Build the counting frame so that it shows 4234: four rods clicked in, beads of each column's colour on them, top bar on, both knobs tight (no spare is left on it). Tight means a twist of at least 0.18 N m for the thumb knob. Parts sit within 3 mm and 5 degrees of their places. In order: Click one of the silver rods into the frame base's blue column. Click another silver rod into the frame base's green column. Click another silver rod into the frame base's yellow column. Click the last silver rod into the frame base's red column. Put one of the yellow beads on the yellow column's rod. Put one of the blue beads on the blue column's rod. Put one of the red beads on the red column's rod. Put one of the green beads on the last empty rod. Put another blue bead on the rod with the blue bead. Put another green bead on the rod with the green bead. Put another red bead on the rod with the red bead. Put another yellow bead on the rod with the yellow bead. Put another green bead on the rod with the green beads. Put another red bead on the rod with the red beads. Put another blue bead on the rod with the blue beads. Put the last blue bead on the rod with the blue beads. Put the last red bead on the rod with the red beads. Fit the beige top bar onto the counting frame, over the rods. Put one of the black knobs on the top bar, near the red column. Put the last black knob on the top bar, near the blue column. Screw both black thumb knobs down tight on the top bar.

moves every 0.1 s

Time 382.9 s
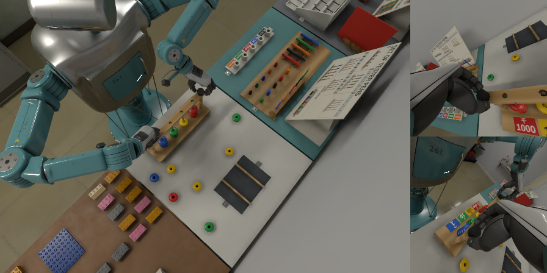C572 R450717319500600500541500591032t515523624i521570625m504570625e371671287 L498717371500600499400500508033t515477625i521430625m504430625e511646435

R500500501500443500500 L500500500501443500500e480493455
R500501500500443500500 L500501501501443500500e476491462
R500500500500444501500e549502513 L500500501500444500500
R499500500499452501500 L499499500500452499500
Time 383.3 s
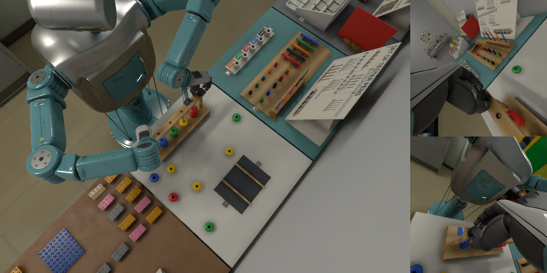C572 R450717319500600501463499593032t515523624i521570625m504570625e392674290 L498717371500600500426500432033t515477625i521430625m504430625e502643419

R500500500499462500500 L500500500500463500500
R500501500499477500500e518497508 L500501500500478500500
hold
hold
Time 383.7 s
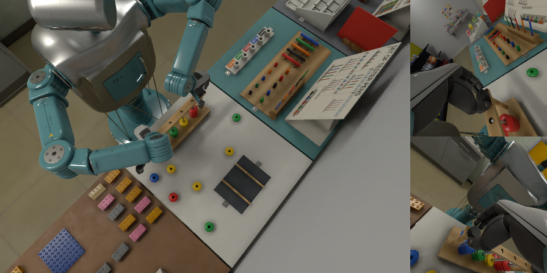C572 R450717319500600501438499579032t515523624i521570625m504570625e400674293 L498717371500600500447500415033t515477625i521430625m504430625e501645415

R500500499499500500500
hold
R500500500t500501500i500498500m500499500 Lt500497500i500501500m500502500
R500500500499501500500t500505500i500495500m500495500 Lt500494500i500505500m500505500
